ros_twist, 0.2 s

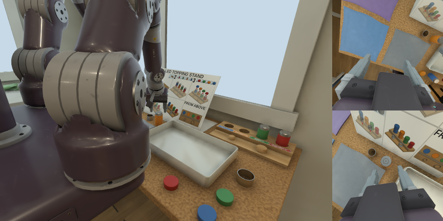R 473 144 107, 38 32 -87, 64 -77 0, 56. L 361 433 246, 8 2 -100, 18 -98 0, 94. Base. Camera -31 -401 393, 67 65 -37, 70 -71 2

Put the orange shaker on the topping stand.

right_twist: {linear: {x: 0.004, y: 0.002, z: -0.007}, angular: {x: 0.00, y: 0.00, z: 0.00}}
right_gripper: {position: 0.056}
left_twist: {linear: {x: 0.000, y: 0.000, z: 0.000}, angular: {x: 0.00, y: 0.00, z: 0.00}}
left_gripper: {position: 0.094}
cmd_vel: {linear: {x: 0.000, y: 0.000}, angular: {z: 0.00}}
